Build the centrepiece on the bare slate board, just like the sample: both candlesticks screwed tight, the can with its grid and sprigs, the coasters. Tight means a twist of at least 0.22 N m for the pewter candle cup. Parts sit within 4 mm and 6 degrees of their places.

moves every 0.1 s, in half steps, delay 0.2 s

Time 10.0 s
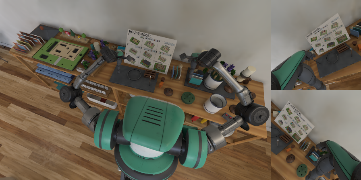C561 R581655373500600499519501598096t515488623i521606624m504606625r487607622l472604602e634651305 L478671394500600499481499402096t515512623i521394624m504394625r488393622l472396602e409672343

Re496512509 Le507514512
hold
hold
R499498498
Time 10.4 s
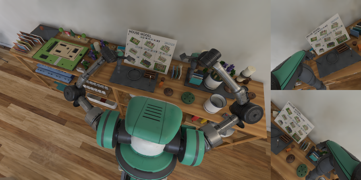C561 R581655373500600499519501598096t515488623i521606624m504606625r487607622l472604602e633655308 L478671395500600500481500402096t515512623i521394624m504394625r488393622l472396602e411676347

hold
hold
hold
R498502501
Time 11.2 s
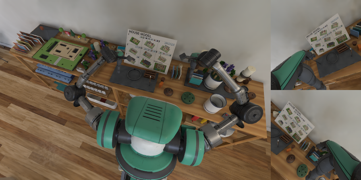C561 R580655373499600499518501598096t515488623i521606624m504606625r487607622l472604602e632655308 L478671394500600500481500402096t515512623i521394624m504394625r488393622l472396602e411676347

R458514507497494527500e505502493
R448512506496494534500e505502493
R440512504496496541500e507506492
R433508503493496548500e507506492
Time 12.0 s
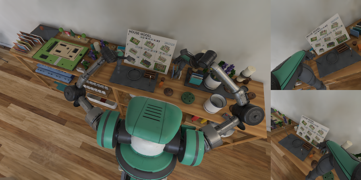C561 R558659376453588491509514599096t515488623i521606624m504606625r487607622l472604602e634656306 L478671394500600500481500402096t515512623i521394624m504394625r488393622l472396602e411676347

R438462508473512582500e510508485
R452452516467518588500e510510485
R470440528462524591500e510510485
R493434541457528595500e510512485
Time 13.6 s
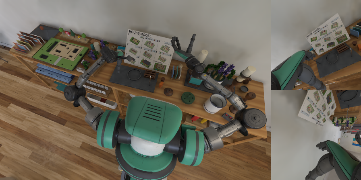C561 R578642419512443581434556550096t515488623i521606624m504606625r487607622l472604602e638661301 L478671394500600500481500402096t515512623i521394624m504394625r488393622l472396602e411676347

R590620472447564606500
R572592464460562612500
R552570462468560610500
R534558458470558602500
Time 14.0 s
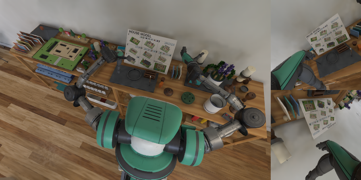C561 R601674417567507574428532562096t515488623i521606624m504606625r487607622l472604602e638662302 L478671394500600500481500402096t515512623i521394624m504394625r488393622l472396602e411676347

R519550457474556593500
R508540457475552583500
R501528461478548575500e504516495
R496514465480544566500e503518496
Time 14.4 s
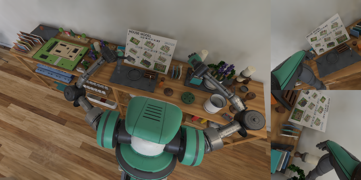C561 R609689407561570537449500586096t515488623i521606624m504606625r487607622l472604602e640666300 L478671394500600500481500402096t515512623i521394624m504394625r488393622l472396602e411676347

R496508472484540557500e504518495
R495496480488534548500
R495496482489528541500
R497494486491522533500
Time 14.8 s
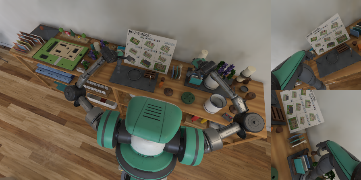C561 R608695399527596510481495598096t515488623i521606624m504606625r487607622l472604602e641669299 L478671394500600500481500402096t515512623i521394624m504394625r488393622l472396602e412676347

R497496490493516525500
R499496494495510516500
R498498497498506508500
R499498498
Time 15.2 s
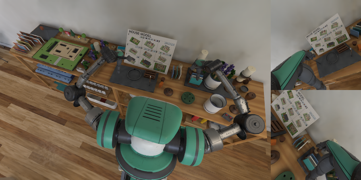C561 R606694395504600501499499600096t515488623i521606624m504606625r487607622l472604602e641670298 L478671394500600500481500402096t515512623i521394624m504394625r488393622l472396602e411676347

hold
hold
R507504492
R514512480
R528522464
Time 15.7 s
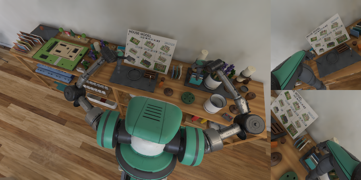C561 R605694395500600500502500600096t515488623i521606624m504606625r487607622l472604602e641670298 L478671394500600500481500402096t515512623i521394624m504394625r488393622l472396602e411676347

R539530448
R549536436
R555542430
R552540434
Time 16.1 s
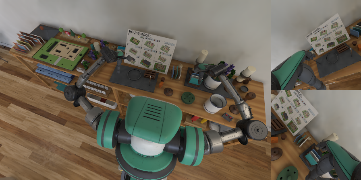C561 R611698388500600500502500600096t515488623i521606624m504606625r487607622l472604602e644673289 L478671394500600500481499402096t515512623i521394624m504394625r488393622l472396602e411676347

R544536440
R531526457
R519516473
R509506488
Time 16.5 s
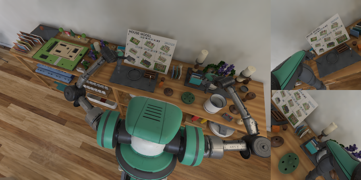C561 R621706374500600500502500600096t515488623i521606624m504606625r487607622l472604602e646678271 L478671394500600500481500402096t515512623i521394624m504394625r488393622l472396602e411676347

hold
hold
hold
Lm500501500
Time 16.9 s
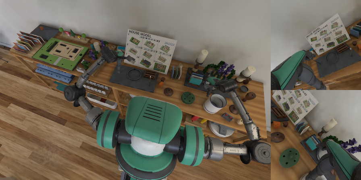C561 R624708371500600500502500600096t515488623i521606624m504606625r487607622l472604602e645679267 L478671394500600500481500402096t515512623i521394624m504394625r488393622l472396602e411676347

R500500500 Li498500500m500515500r500508501l500501501
Li496500500m500547485r500538496l502520507
Li495500500m501555465r502563471l505552498
Lm502542453r502554450l507563471
Li498500500m502518464r502527451l505542452
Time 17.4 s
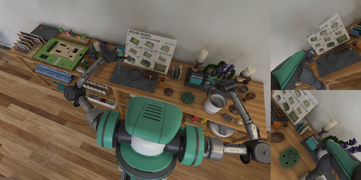C561 R624708371500600500502500600096t515488623i521606624m504606625r487607622l472604602e645679267 L478671394500600500481500402086t515512623i518395624m504427619r487419621l473408607e411676347

Lr501505473l502513461
Ll500500485
Lr501500498l501500498
Rm500499500 Lr500500498l501500498
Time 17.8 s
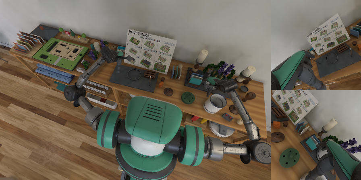C561 R624708371500600500502500600096t515488623i521606624m504606625r487607622l472604602e645679267 L478671394500600500481500402072t515512623i516395624m506456575r490460568l478461563e411676347

Ri498500500m500485500r500492501l500499501 Ll501500498
Ri496500500m500453485r500462496l502480507
Ri495500500m501445465r502437471l505448498 Ll500500499
Rm502458453r502446450l507437471
Ri498500500m502482464r502473451l505458452
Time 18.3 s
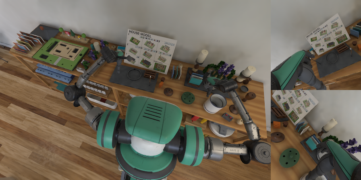C561 R624708371500600500502500600086t515488623i518605624m504573619r487581621l473592607e645679267 L478671394500600500481500402072t515512623i515394624m506457575r490460566l479462561e411676347

Rr501495473l502487461 Ll500499499
Rl500501482
Rr500501497l500501496
Rr500500498l501500498 B503500495
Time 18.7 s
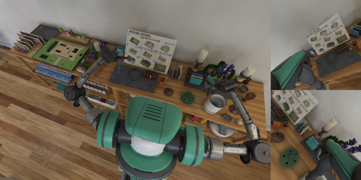C561 R624708371500600500502500600071t515488623i516605624m506544575r490540568l478539563e645679267 L478671394500600500481500402072t515512623i515394624m506457575r490460566l479461560e411676347

Rr500500499 B510499481
B519498463
B526496450
B528496447
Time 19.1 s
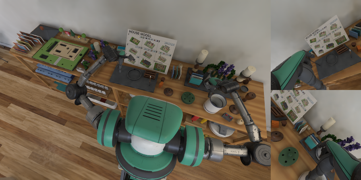C561 R627708368501600500505500600072t515488623i516606624m506543575r490540566l479539560e646679266 L483671397500600500477500403072t515512623i515394624m506457575r490460566l479461559e413676351

B524497454
B514498471
hold
hold
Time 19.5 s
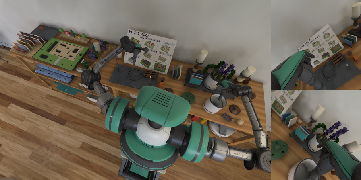C561 R645709363500600499519501598072t515488623i515606624m506543575r490540566l479539560e648679257 L506672412499600499464499407072t515512623i515394624m506457575r490460566l479461559e430676374

hold
hold
hold
hold
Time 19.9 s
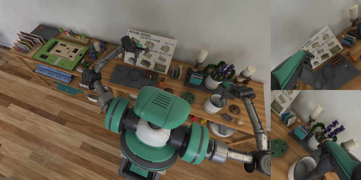C561 R645708361500600500520500598072t515488623i515606624m506543575r490540566l479539560e648678255 L506671411500600500463500407072t515512623i515394624m506457575r490460566l479461559e432676377

hold
hold
hold
hold
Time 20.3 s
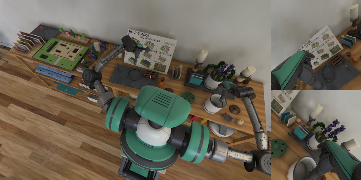C561 R645708362500600500520500598072t515488623i515606624m506543575r490540566l479539560e648679256 L507671411500600500463500407072t515512623i515394624m506457575r490460566l479461559e432676377

L510510497499496498500t500498501i500502501e496496497
L522522490498492497500t500493501i500507501e495490496
L539540480498486492500t500488501i500512501
L557556470498480488500t500486501i500512500
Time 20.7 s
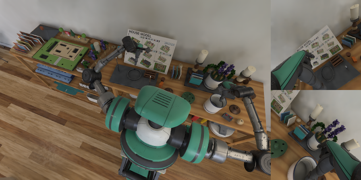C561 R645708362500600500520500598072t515488623i515606624m506543575r490540566l479539560e648679256 L508673411500600499465499406070t515511623i516396624m506457575r490460566l479461559e432676377

L570572465497474486500
L576576464497472486500i500508500
L578578463497472486500t500497498
L578578463498470485500t500493499i500506500e552516528
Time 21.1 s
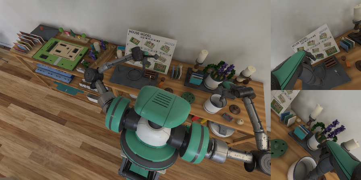C561 R645708362500600500520500598072t515488623i515606624m506543575r490540566l479539560e648679256 L520685405509600498480500402048t515496626i516410625m506457575r490460566l479461559e435678379

L577578461498470485500t500496500i500504500e556506526
L577578461500472484500t500496500e562502525
L577580461500472484500t500492500i500508500m500500499r500499499e569502525
L577580461502470483500t500499500i499500500r500499500e577492523
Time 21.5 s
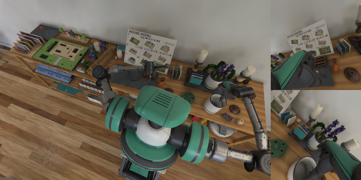C561 R645708362500600500520500598072t515488623i515606624m506543575r490540566l479539560e648678256 L537701397520598500501500400039t515491624i516417626m506457575r490460566l479461559e446681384

L578578463503470485500t500495500i500505500e590484521
L574576465504472486500t500502500i500496500r500500501e594500516
L564576471503478489500e586526509
L551568480501484490500e567536501
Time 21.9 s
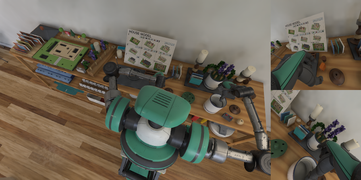C561 R645708362500600500520500598072t515488623i515606624m506543575r490540566l479539560e648678256 L553718389529595507521500402033t515487624i515421626m506457574r490459566l479461559e462680389

L534552490501490493500e543528499
L519532496
L507516501
L503504501500500500500
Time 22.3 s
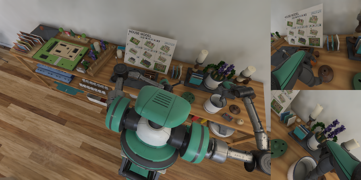C561 R645708362500600500520500598072t515488623i515606624m506543575r490540566l479539560e648679256 L563731386534593511532500405036t515488624i515418626m506457574r490460566l479461559e477685390

hold
hold
L501508502
L506520503
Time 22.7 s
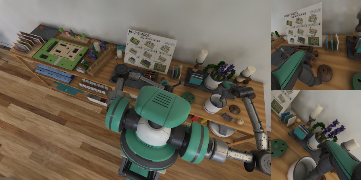C561 R645708362500600500520500598072t515488623i515606624m506543575r490540566l479539560e648679256 L564732386534593511532500405036t515488624i515418626m506457574r490460566l479461559e478686390

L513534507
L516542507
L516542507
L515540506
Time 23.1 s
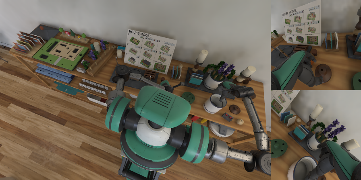C561 R645708362500600500520500598072t515488623i515606624m506543575r490540566l479539560e648679256 L566737387534593511532500405036t515488624i515418626m506457574r490460566l479461559e479688390

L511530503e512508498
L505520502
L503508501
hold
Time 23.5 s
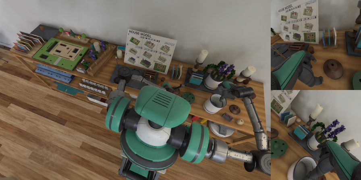C561 R645708362500600500520500598072t515488623i515606624m506543575r490540566l479539560e648679256 L568745387534593511532500405036t515488624i515418626m506457574r490460566l479461559e481692389

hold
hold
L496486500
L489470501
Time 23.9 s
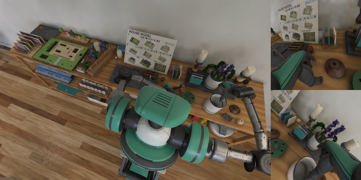C561 R645708362500600500520500598072t515488623i515606624m506543575r490540566l479539560e648679256 L569745388534593511532500405036t515488624i515418626m506457574r490460566l479461559e482692389

L487450501500502500500
L487442501500506500500
L502446503500514500500e486468503
L522462506501522502500
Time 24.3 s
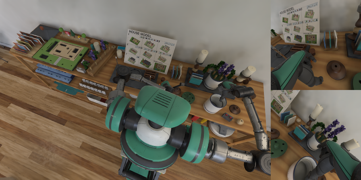C561 R645708362500600500520500598072t515488623i515606624m506543575r490540566l479539560e648679256 L567738388534593511531500405036t515488624i515418626m506457574r490460566l479461559e480690390

L544484509501530502500
L559502511500534500500
L559518511499530498500
L551528508502524499500
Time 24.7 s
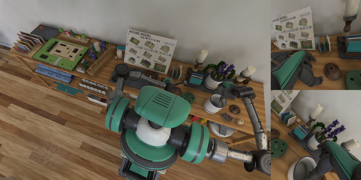C561 R645708362500600500520500598072t515488623i515606624m506543575r490540566l479539560e648679256 L573732389535594505514500401036t515488624i515418626m506457574r490460566l479461559e478685390

L539536503502516499500e519512496
L528542500e519514496
L518540499499502498500e516516496
L513534499
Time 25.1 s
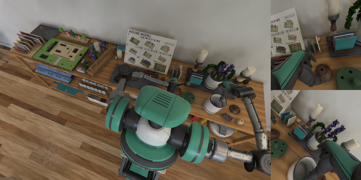C561 R645708362500600500520500598072t515488623i515606624m506543575r490540566l479539560e648679256 L582738390535594500499501400036t515488624i515418626m506457574r490460566l479461559e482687390

L509524500
L504516500
L503506501
hold
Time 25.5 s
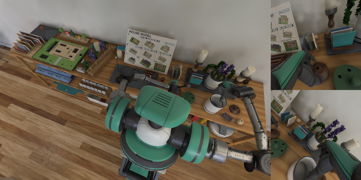C561 R645708362500600500520500598072t515488623i515606624m506543575r490540566l479539560e648678256 L585745390536593499498500400036t515488624i515418626m506457574r490460566l479461559e485690389

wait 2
Lt500494500i500504500
hold
Li500505500
Lt500496500i500505500
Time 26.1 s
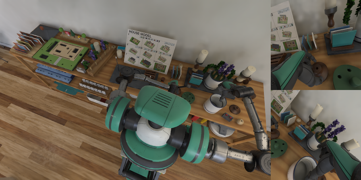C561 R645708362500600500520500598072t515488623i515606624m506543575r490540566l479539560e648678256 L585745390536593499498500400035t515488624i515418626m506457574r490460566l479461559e485691389

Lt500497500i500505500
Lt500496500i500506500
Lt500496500i500506500
Lt500496500i500506500
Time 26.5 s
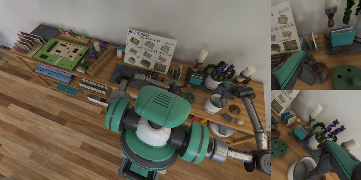C561 R645708362500600500520500598072t515488623i515606624m506543575r490540566l479539560e648678256 L585745390536593500498500400026t515481624i515425626m506457574r490460566l479461559e485691389

Lt499496500i499506500
Lt500496500i500506500
Lt500498499i500504499
Lt500492498i501509497m500500499r500500498l500500499
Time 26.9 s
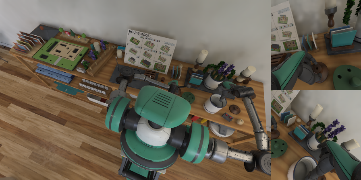C561 R645708362500600500520500598072t515488623i515606624m506543575r490540566l479539560e648678256 L585745390536593500498500400019t515478625i515431626m506457574r490460566l479461559e485691389

Lt501486497i502514496m500500497r500500497l501500497
Lt501483496i502515495
L499494498t501483496i502516496m500500497r500500497
L499484498t501483496m500500497r500500497l501500498
L493468504500502500500m500500497l500500498
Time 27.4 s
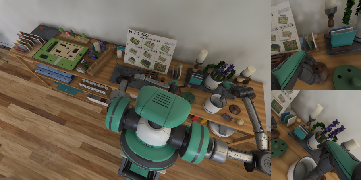C561 R645708362500600500520500598072t515488623i515606624m506543575r490540566l479539560e648678256 L585745390536593499498500400016t515476624i515433625m506457571r490460563l479461557e485691389

L484454512500504500500i503517495m500500497r500500497l500500498
L465444524500506500500t502482496m500500497l500500498e454468508
L444440536500508500500m500500497r500499497l500499498e428464506
L426440548500512500500m500500497l500499498e404466501
